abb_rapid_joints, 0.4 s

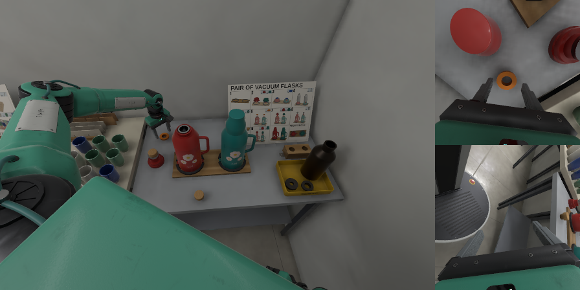R joints -33 8 -11 122 -133 81 -153, 219 -59 -6, -5 73 -68, 32 65 69, 110. L joints 72 62 -104 67 -86 60 -104, 583 591 44, -1 0 -100, -95 32 1, 64. Torso joints 730. Base. Head 27 50. Camera 122 37 736, 57 29 -77, 45 -89 0
T_ROB_R: MoveAbsJ [-33.5,7.8,-11.2,122.3,-132.6,81.2,-153.4], vmax, fine, tool0;
T_ROB_R: g_MoveTo 110.0;
T_ROB_L: MoveAbsJ [72.1,62.2,-103.9,66.9,-86.0,59.5,-103.8], vmax, fine, tool0;
T_ROB_L: g_MoveTo 64.3;
Set_torso [729.8];
Set_base [0.0,0.0,0.0];
Set_head [26.9,50.0];

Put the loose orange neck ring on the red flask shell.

T_ROB_L: MoveAbsJ [71.7,61.8,-104.0,66.5,-86.1,59.0,-103.7], vmax, fine, tool0;
